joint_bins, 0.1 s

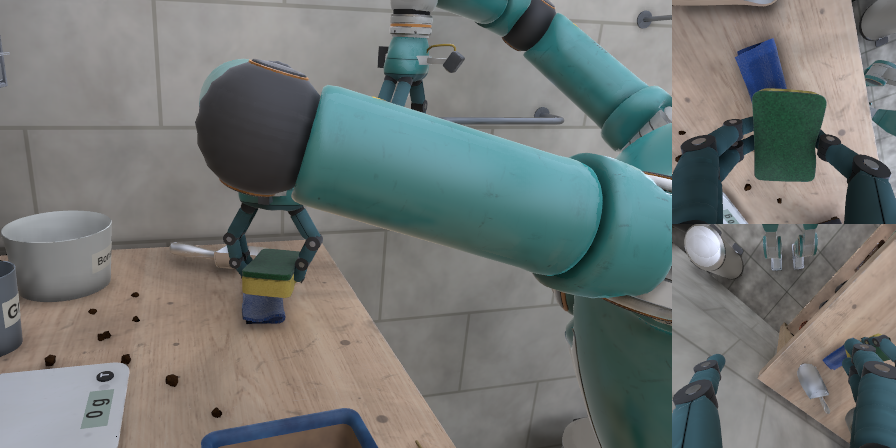R joints 146 55 -82 96 124 -98 -15, 436 -53 238, 0 0 -100, 0 100 0, 126, tips 0 -75 146, 12 74 147, -12 74 147. L joints 122 66 -83 100 -75 88 -100, 517 164 81, 0 0 -100, -94 -34 0, 52, tips 0 36 146, 12 -34 147, -12 -34 147. Torso joints 387. Camera 99 727 380, 47 -82 -32, -86 -51 4

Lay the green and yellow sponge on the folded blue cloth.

128 128 128 128 128 128 128 255 128 128 128 128 128 128 128 128 128 127 123 128 120 128 127 139 75 128 128 128 128 128 128 128 128 128 128
